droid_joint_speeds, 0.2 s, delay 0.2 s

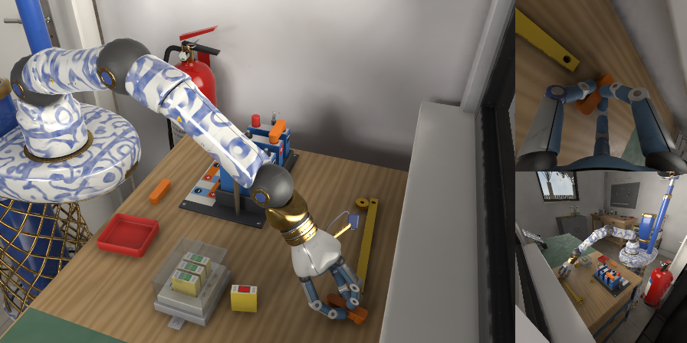R joints 17 64 5 58 -9 18 66, 809 -196 27, 63 -16 -76, 15 -94 32, 11, tips 0 -17 146, 5 3 141, -14 11 146. Torso joints 482. Base. Camera 823 -711 692, -26 75 -61, 94 33 0

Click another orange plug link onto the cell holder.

[-0.08, -0.59, -0.11, 0.92, 0.03, -0.25, 0.08, 1.00, 0.000, 0.000, 0.000, 0.000, 0.000, 0.000, -0.014, -0.001, 0.001, 0.000, 0.000, 0.000, 0.00]
